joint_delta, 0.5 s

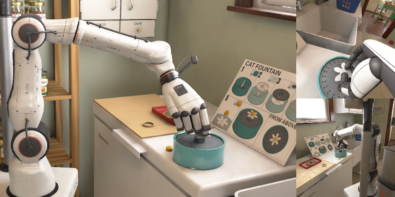R joints -12 -5 111 -60 67 89, 610 -1 89, 32 11 -94, 34 -94 0, 3, tips 26 48 152, 26 83 154, 9 61 98, -14 57 87, -30 56 78. Torso joints 305. Base. Camera 441 -1341 596, 0 96 -28, 100 2 4

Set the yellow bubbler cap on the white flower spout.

R425486479430685557513t498492503i499510503m500500508r499500506l500498506 B500500500
